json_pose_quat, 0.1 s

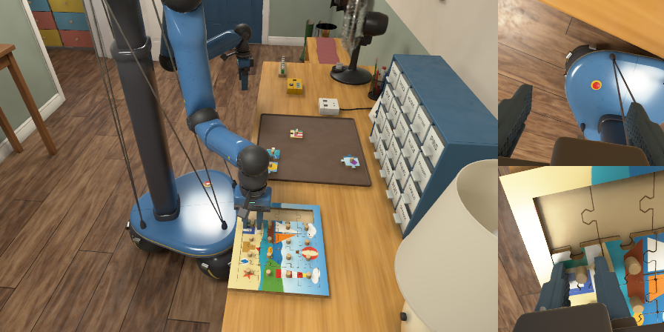R 221 -567 28, 0 0 -100, 98 -22 0, 28. L 290 250 53, 0 0 -100, 0 -100 0, 94. Base. Camera 131 -1174 750, 10 76 -64, 99 -13 0
{"right": {"position": [0.221, -0.567, 0.028], "rotation": [0.001, 0.780, 0.626, -0.002], "gripper": 0.028}, "left": {"position": [0.290, 0.250, 0.053], "rotation": [0.001, 1.000, 0.000, 0.001], "gripper": 0.094}, "base": [0.000, 0.000, 0.000]}

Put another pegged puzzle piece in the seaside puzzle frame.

{"right": {"position": [0.222, -0.565, 0.036], "rotation": [0.001, 0.783, 0.622, -0.002]}}
